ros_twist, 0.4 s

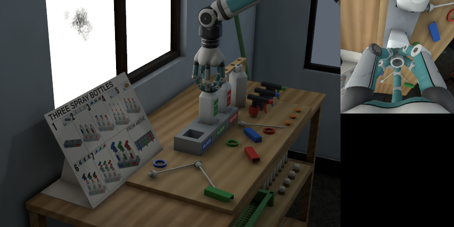R 677 -18 200, -1 -1 -100, -78 63 0, 20, tips 0 -18 145, 17 -6 146, 11 15 145, -10 14 145, -17 -6 145. Base. Camera -51 1645 882, 43 -81 -40, -88 -47 1

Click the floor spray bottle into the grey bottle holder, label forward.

twist: {linear: {x: -0.006, y: 0.000, z: -0.048}, angular: {x: 0.00, y: -0.01, z: 0.00}}
gripper: {position: 0.006}
thumb: {thumb_x: 0.000, thumb_y: 0.000, thumb_z: 0.000}
index: {index_x: -0.002, index_y: -0.002, index_z: -0.003}
middle: {middle_x: -0.005, middle_y: 0.003, middle_z: -0.003}
ring: {ring_x: 0.003, ring_y: -0.001, ring_z: -0.001}
little: {little_x: 0.000, little_y: 0.006, little_z: -0.005}
cmd_vel: {linear: {x: 0.000, y: 0.000}, angular: {z: 0.000}}
